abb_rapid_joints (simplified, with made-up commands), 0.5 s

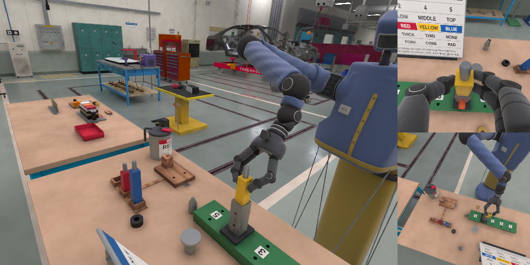R joints 111 10 -107 100 -59 -26 -110, 887 193 253, 68 22 -69, 31 -95 0, 28, tips 0 -25 176, 15 25 178, -15 25 178. Torso joints 822. Base. Camera 1260 673 657, -36 -85 -39, -93 38 5
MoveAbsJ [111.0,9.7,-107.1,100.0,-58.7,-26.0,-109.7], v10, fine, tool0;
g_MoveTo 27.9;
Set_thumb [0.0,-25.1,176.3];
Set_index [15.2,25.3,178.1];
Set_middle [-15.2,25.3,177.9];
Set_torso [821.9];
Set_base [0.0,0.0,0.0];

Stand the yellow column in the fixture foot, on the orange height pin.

MoveAbsJ [110.2,10.0,-107.4,100.2,-57.8,-26.9,-109.9], v30, fine, tool0;
g_MoveTo 12.9;
Set_thumb [0.0,-4.7,169.0];
Set_index [15.2,8.3,172.5];
Set_middle [-15.2,6.6,171.1];
